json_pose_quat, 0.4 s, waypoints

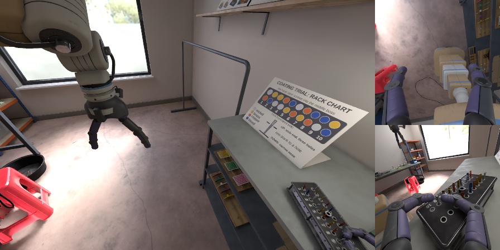R 213 -411 886, 67 73 -13, 69 -68 -24, 12, tips 0 -15 130, 0 13 130. L 400 177 1058, 0 0 -100, 0 -100 0, 126, tips 0 75 146, 0 -74 147. Base. Head -2 36. Camera 111 -5 1334, 81 -2 -59, -3 -100 0
{"right": {"position": [0.213, -0.411, 0.886], "rotation": [0.338, -0.720, -0.214, -0.567], "gripper": 0.012, "thumb": [0.000, -0.015, 0.130], "index": [0.000, 0.013, 0.130]}, "left": {"position": [0.400, 0.177, 1.058], "rotation": [0.001, -1.000, 0.000, 0.001], "gripper": 0.126, "thumb": [0.000, 0.075, 0.146], "index": [0.000, -0.074, 0.147]}, "base": [0.000, 0.000, 0.000], "head": [-0.032, 0.631]}

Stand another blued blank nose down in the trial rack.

{"right": {"position": [0.213, -0.412, 0.889], "gripper": 0.013, "thumb": [0.000, -0.016, 0.130], "index": [0.000, 0.014, 0.130]}, "left": {"position": [0.399, 0.177, 1.058], "rotation": [0.001, -1.000, 0.000, 0.000]}}
